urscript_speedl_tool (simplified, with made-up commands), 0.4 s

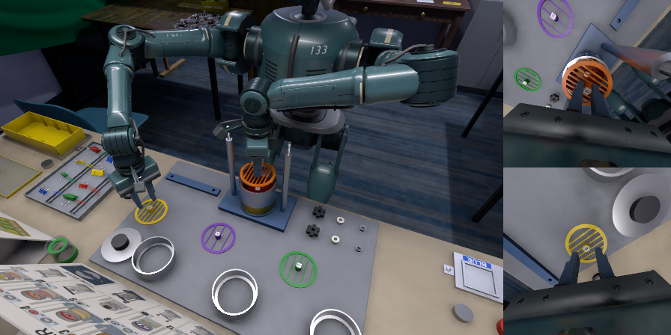R -304 610 497, -1 100 0, -73 -1 -69, 30. L 6 512 513, 0 100 0, 2 0 100, 14. Base. Camera 672, -1 70 71, 100 2 0

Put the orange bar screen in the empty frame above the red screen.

right: speedl(in_tool([0.000, 0.000, 0.000, 0.00, 0.00, 0.00]), a=5)
right: rq_move(186)
left: speedl(in_tool([-0.001, -0.002, 0.028, 0.00, 0.00, 0.00]), a=5)
left: rq_move(255)
set_base([0.000, 0.000, 0.000])
